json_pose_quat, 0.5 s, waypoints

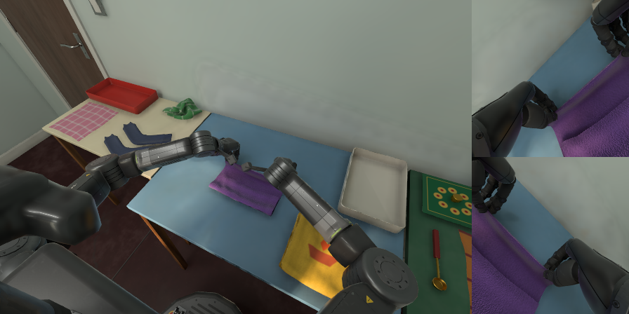R 608 -87 48, 8 0 -100, 98 18 8, 0, tips 14 37 125, 19 53 126, 5 53 126, -13 47 122, -28 49 109. L 617 103 48, 8 0 -100, -98 20 -8, 0, tips 15 -38 125, 21 -54 127, 4 -53 126, -13 -47 122, -28 -49 109. Base. Camera 117 -206 725, 58 34 -74, 45 -89 -5
{"right": {"position": [0.608, -0.087, 0.048], "rotation": [0.033, 0.641, 0.767, 0.026], "gripper": 0.000, "thumb": [0.014, 0.037, 0.125], "index": [0.019, 0.053, 0.126], "middle": [0.005, 0.053, 0.126], "ring": [-0.013, 0.047, 0.122], "little": [-0.028, 0.049, 0.109]}, "left": {"position": [0.617, 0.103, 0.048], "rotation": [0.033, -0.634, 0.772, -0.025], "gripper": 0.000, "thumb": [0.015, -0.038, 0.125], "index": [0.021, -0.054, 0.127], "middle": [0.004, -0.053, 0.126], "ring": [-0.013, -0.047, 0.122], "little": [-0.028, -0.049, 0.109]}, "base": [0.000, 0.000, 0.000]}

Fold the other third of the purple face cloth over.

{"right": {"position": [0.594, -0.086, 0.060], "rotation": [0.041, 0.640, 0.766, 0.033], "thumb": [0.018, 0.064, 0.114], "index": [0.019, 0.037, 0.120], "middle": [0.005, 0.045, 0.122], "ring": [-0.013, 0.048, 0.122]}, "left": {"position": [0.603, 0.102, 0.060], "rotation": [0.041, -0.634, 0.772, -0.033], "thumb": [0.018, -0.065, 0.115], "index": [0.019, -0.039, 0.121], "middle": [0.004, -0.044, 0.123]}}
